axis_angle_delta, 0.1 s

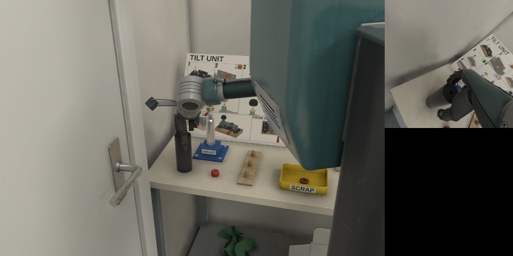R 595 170 105, 3 0 -100, 100 0 3, 70, tips 15 4 124, 24 89 125, 7 89 125, -10 40 66, -21 39 60. Base. Camera -420 279 666, 88 -12 -46, -16 -99 -4

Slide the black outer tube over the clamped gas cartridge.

position: 0.0 -0.1 -0.3; rotation: 0.84 -0.46 -0.28 0.1; gripper: 7.0; thumb: 0.0 0.0 0.0; index: 0.0 0.0 0.0; middle: 0.0 0.0 0.0; ring: 0.0 0.0 -0.1; little: 0.1 -0.1 -0.1
base: 0.0 0.0 0.0
